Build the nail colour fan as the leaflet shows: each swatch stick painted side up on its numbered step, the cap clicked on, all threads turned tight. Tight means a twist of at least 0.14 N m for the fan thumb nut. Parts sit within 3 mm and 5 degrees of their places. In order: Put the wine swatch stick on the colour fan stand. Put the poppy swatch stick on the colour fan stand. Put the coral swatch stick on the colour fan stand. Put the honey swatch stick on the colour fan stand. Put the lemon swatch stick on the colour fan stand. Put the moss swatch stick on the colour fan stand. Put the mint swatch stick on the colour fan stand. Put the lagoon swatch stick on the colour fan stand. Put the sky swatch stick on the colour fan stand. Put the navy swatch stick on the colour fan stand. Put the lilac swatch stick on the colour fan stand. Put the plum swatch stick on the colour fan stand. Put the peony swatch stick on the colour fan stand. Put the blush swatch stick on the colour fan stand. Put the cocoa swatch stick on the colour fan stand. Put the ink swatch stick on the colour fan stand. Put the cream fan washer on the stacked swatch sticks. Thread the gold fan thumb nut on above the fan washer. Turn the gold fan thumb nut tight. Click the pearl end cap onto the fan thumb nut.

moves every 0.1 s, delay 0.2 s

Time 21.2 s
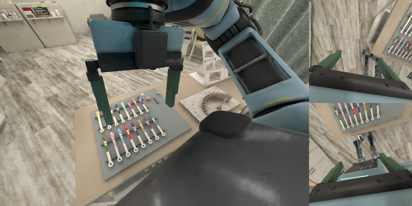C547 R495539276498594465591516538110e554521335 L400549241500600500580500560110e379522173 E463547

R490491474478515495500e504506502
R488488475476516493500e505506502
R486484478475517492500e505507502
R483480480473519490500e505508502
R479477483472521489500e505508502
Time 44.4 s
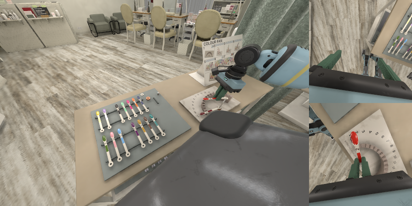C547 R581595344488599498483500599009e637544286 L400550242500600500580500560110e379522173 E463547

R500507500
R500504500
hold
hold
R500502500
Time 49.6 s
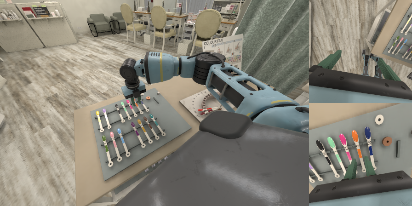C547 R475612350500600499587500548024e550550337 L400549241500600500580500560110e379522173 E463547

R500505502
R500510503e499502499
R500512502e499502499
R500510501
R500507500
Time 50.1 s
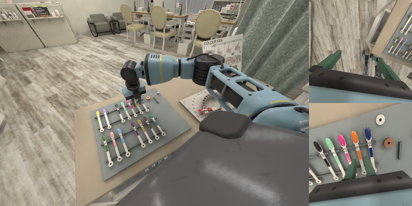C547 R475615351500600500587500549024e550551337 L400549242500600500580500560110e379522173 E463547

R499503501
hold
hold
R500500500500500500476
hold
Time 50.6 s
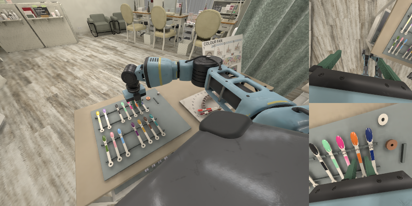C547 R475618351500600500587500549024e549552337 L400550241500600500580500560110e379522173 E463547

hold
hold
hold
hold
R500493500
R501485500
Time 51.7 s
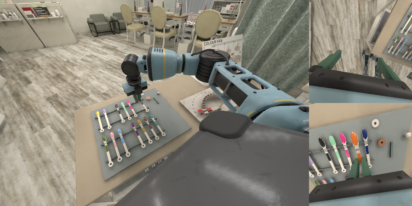C547 R481603351499600501582500557009e557546338 L400550242500600500580500560110e379522173 E463547

R548483501500486501500
R550487500500486502500
R551492500500486501500
R552494500500485501500
R552495500500485501500
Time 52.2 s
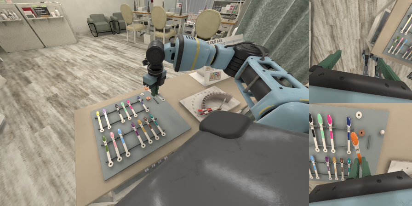C547 R506593351495600502564501577009e584542334 L400549241500600500580500560110e379522173 E463547

R551496500500486501500
R551497500500486501500
R551498500500486501500
R551499500500486501500
R551500500500486501500
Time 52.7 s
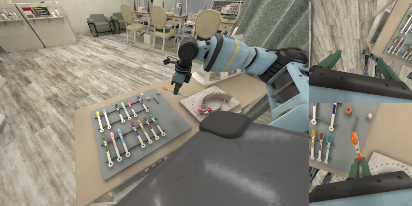C547 R535591351492600502541501591009e610542321 L400549241500600500580500560110e379522173 E463547

R552501500500486501500
R552502500500486502500
R551502500500486502500
R548502500501486501500e523503468
R543502500501488501500e518504472
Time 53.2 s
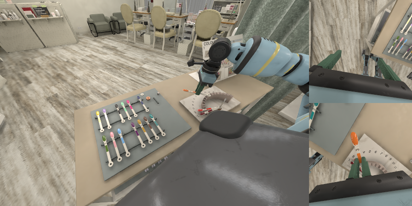C547 R563592351489599501515501599009e628542302 L400549241500600500580500560110e379522173 E463547

R532501500500492501500e512504481
R521500501
R509501501
hold
hold
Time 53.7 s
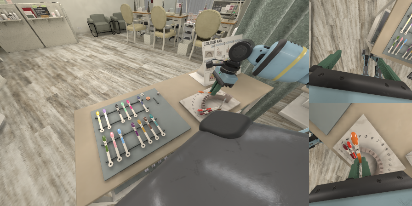C547 R578593351488599500503500600009e634544293 L400550242500600500580500560110e379522173 E463547

hold
R502500496
R504501493
R506503489
R506504488
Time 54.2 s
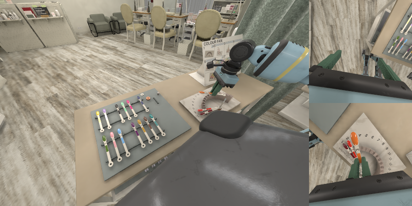C547 R579593350488599500503500600009e635544291 L400550241500600500580500561110e379522173 E463547

R504506492
R502507497
R501510500
R500515500
R500523500500500497500
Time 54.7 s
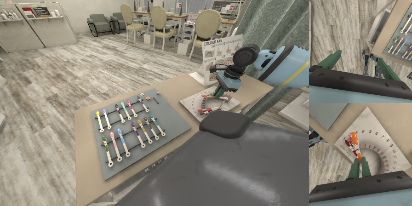C547 R581596346488599500503500600009e637544287 L400550242500600500580500560110e379522173 E463547

R500529500500500493500
R499530500500500492500
R499528500500500493500
R500520500500500496500
R500512500
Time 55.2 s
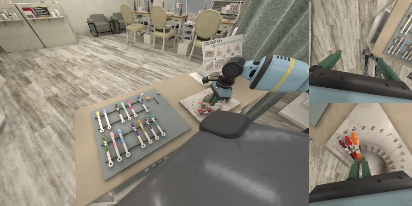C547 R581609346498600500503500600009e635543291 L400550241500600500580500560110e379522173 E463547

R500505500
R500502500
hold
hold
R500500500500500499515
hold
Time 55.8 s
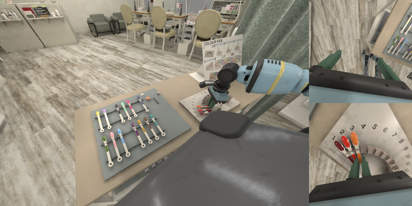C547 R581614347500600500503500600009e634543293 L400550242500600500580500560110e379522173 E463547

hold
hold
R500498500
R500492500e502502497
R500484500e502504497
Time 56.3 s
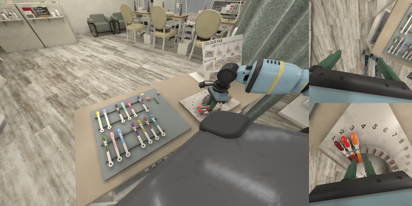C547 R581614347501600500503500600024e634543294 L400550242500600500580500560110e379522173 E463547

R500470500
R497460499
R484461494500504500500
R470469488500508500500
R458484484500512500500
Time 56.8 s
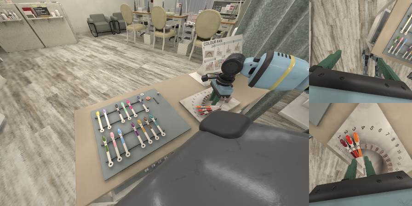C547 R580602346500600500503500600024e634543292 L400550242500600500580500560110e379522173 E463547

R452497481500515500500
R451504480500516500500
R450505479501516500500
R449504479501516500500
R450504480500516500500
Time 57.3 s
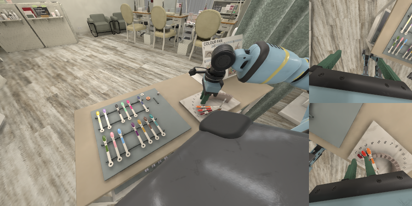C547 R556595336500600500528500596024e624543308 L400550242500600500580500560110e379522173 E463547

R450504480500517500500e462500536
R450504480500517500500e457499534
R450504480501516501500e453499531
R450505480501516501500e450501528
R450505480500516501500e444501524
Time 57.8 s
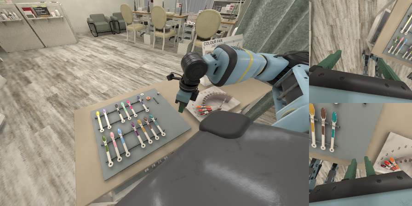C547 R528597325501600500556500583024e602543327 L400549241500600500580500561110e379522173 E463547

R451505480500516500500e443502520
R451509480500517500500e443504516
R453515480500517501500e446507511
R458521483501515501500
R467526486501513501500
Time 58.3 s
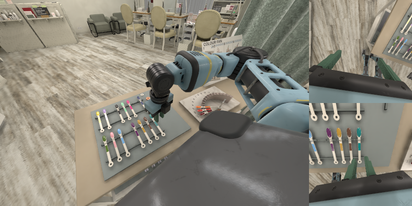C547 R501601314501600500579499562024e571545337 L400550241500600500580500560110e379522173 E463547

R481525492500508501500
R492519497
R499510500
hold
R500500500
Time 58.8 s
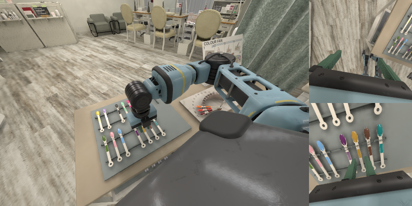C547 R488612309500600500587500548024e559551337 L400549241500600500580500560110e379522173 E463547

hold
R500501500
R500505501
R500510501
R499511501
R499510501
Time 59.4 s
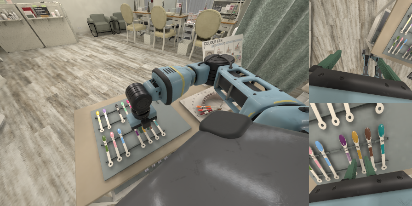C547 R488614309500600500587500549024e559552337 L400549241500600500580500560110e379522173 E463547

R500507500
hold
R500501500
R500501500500500500476
hold
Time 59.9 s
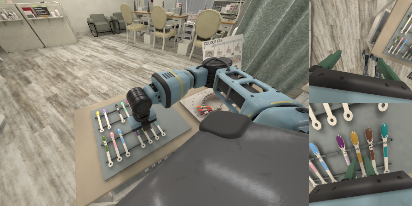C547 R488618309500600500587500549024e559554337 L400549241500600500580500561110e379522173 E463547

R500500500
hold
hold
hold
R500492500
R501482501
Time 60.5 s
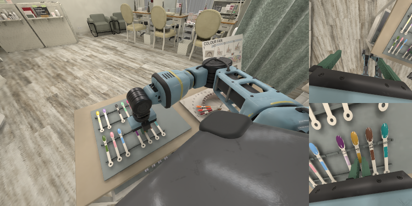C547 R488618309500600500587500549009e559554337 L400549241500600500580500561110e379522173 E463547

R506469503500497500500
R514460507501492501500e518476501
R526460514501489501500
R537468519500488501500
R544478522500488501500
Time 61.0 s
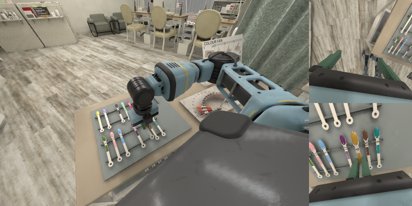C547 R491606311499600501584500554009e564547338 L400549241500600500580500560110e379522173 E463547

R548485523501487501500
R549489524501487501500
R549492524500487501500
R549494524500487501500
R549496524501487501500
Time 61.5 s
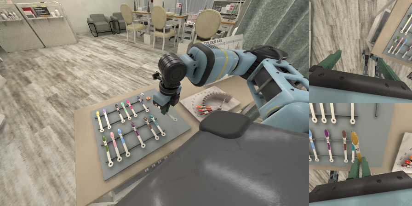C547 R518593324495600502567502574009e600543328 L400549241500600500580500560110e379522173 E463547

R550497525501487501500
R549498524501488501500
R550499525501487501500
R550501525501487501500
R550502525501487501500e524502470
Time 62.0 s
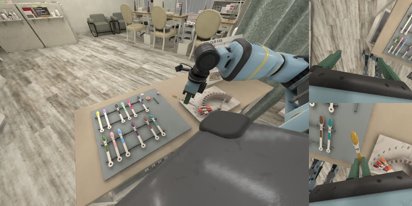C547 R545591337492600503548502588009e623542309 L400549241500600500580500560110e379522173 E463547

R549502524501487501500e519504473
R547502523501487501500e515503478
R543502522501489501500e511502483
R532502516501493501500
R521501510500496500500
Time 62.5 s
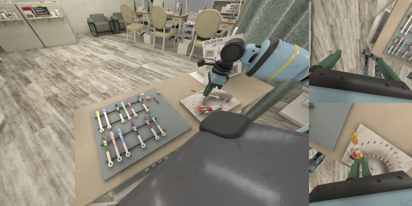C547 R572592351489599502526501597009e633543295 L400549241500600500580500560110e379522173 E463547

R510500505
hold
hold
hold
R501501496
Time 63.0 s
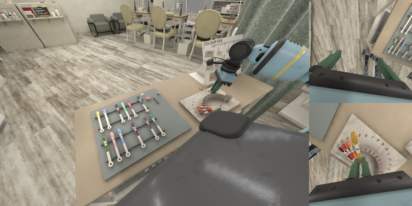C547 R580592354488599502521500598009e634544294 L400550241500600500580500560110e379522173 E463547

R502502492
R504503489
R505504487
R503506491
R501507497
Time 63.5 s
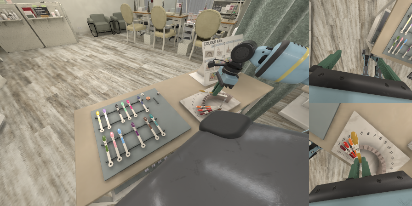C547 R581593351489599502521500598009e635544291 L400549241500600500580500561110e379522173 E463547

R500510499
R500514500
R500521500500500498500
R500527500499500495500
R500529500499500493500
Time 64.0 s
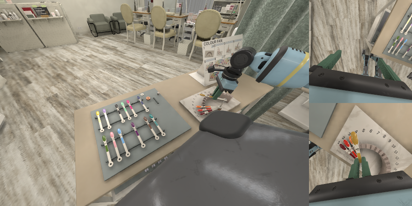C547 R581601349490599502521500598009e636543289 L400549242500600500580500560110e379522173 E463547

R500528500499500492500
R500520500
R500512500500500498500
hold
hold
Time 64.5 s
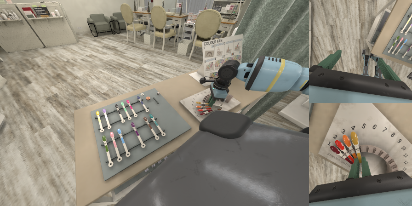C547 R581613349500600500521500598009e633543294 L400549241500600500580500560110e379522173 E463547

hold
R500501500500500500515
hold
hold
hold
R499497500
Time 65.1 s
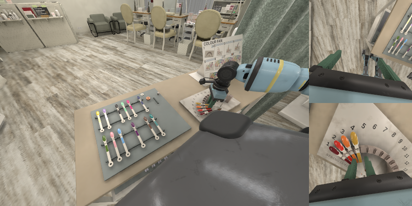C547 R581613349500600500521500598024e633543295 L400549241500600500580500560110e379522173 E463547

R499490500e501503499
R500478500e501502497
R500465500e502501496
R492459499500501500500
R477464496500503499500
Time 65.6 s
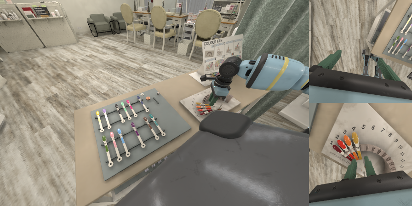C547 R581604349500600500521500598024e634543293 L400549241500600500580500561110e379522173 E463547

R463476494500505499500
R453490493500507500500
R448499492500508500500
R448503491500508500500
R447503491500508500500
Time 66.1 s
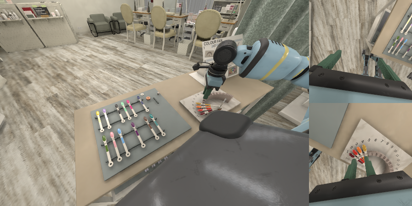C547 R564593346500600501529499596024e629543302 L400549241500600500580500560110e379522173 E463547

R448503492500509500500
R448503492500509500500e463498533
R448503491500508501500
R447502491501508501500
R448503491501508500500
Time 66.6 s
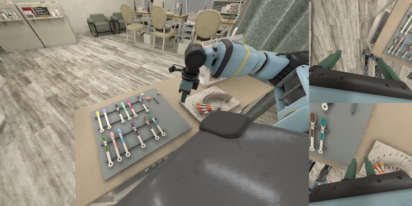C547 R532595341500600500545500589024e607542323 L400549241500600500580500560110e379522173 E463547

R448502492500508500500
R448502492500509500500e451499519
R449503491501509501500e452498515
R448503491501508501500e450499512
R447503491500508500500e448501509
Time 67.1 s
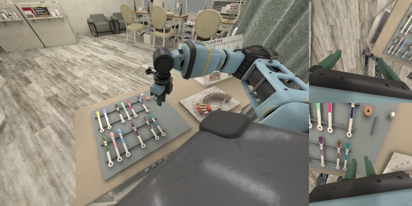C547 R504596336500600500559500581024e580543335 L400550242500600500580500560110e379522173 E463547

R447502492500508500500e448500505
R448503491501508501500
R448502491501508501500
R447503491500508500500
R448503491500508500500
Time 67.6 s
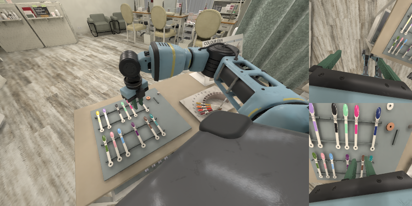C547 R478597332500600500570500572024e557542338 L400549241500600500580500561110e379522173 E463547

R448503491501508501500e450499486
R448503491501509501500
R449506492501509501500
R449511492500508501500
R452516493500507501500
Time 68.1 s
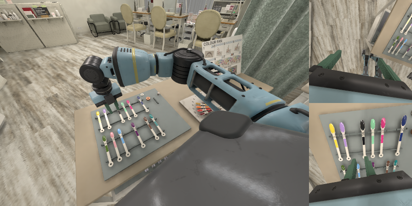C547 R449600327501600500581500559024e528544331 L400550242500600500580500560110e379522173 E463547

R461523494501507501500
R473526495501506501500
R487522499
R496514501
R500506501
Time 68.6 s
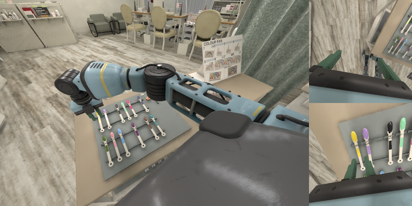C547 R428611324500600500588500548024e504551316 L400550242500600500580500561110e379522173 E463547

hold
R500500500
hold
R500502501
R500507501
R499511500e498502498
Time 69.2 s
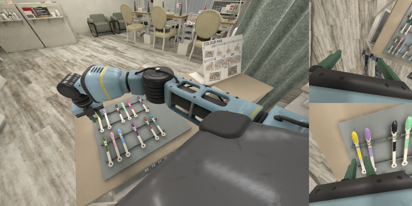C547 R428613324500600500587500548024e504552316 L400550242500600500580500560110e379522173 E463547

R499511500
R500508500
R500505500
R500502500
R500501500
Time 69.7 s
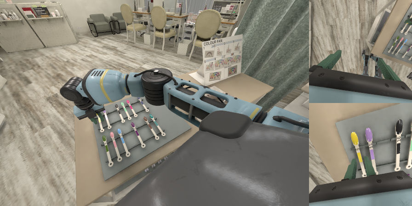C547 R428618324500600500587500548024e504554315 L400550242500600500580500561110e379522173 E463547

R500500500500500500476
hold
hold
R500500500
hold
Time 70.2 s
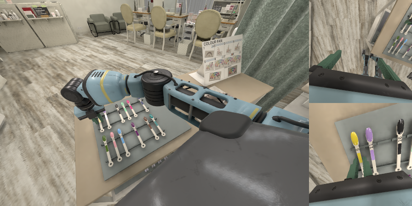C547 R428618324500600500588500548009e504554315 L400550242500600500580500560110e379522173 E463547

hold
R500493500
R501484500
R506470502500498500500
R514462503500496500500
R527462507500495500500
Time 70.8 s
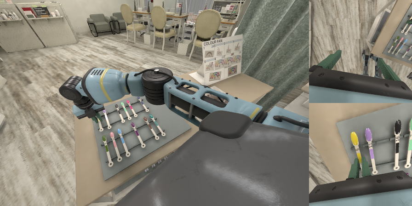C547 R428613324500600500587500549009e505551317 L400550242500600500580500560110e379522173 E463547

R539470509500494500500e542482529
R547480511500494501500e547486529
R552487512500494500500e551491526
R553492512500494500500
R553496511500494500500
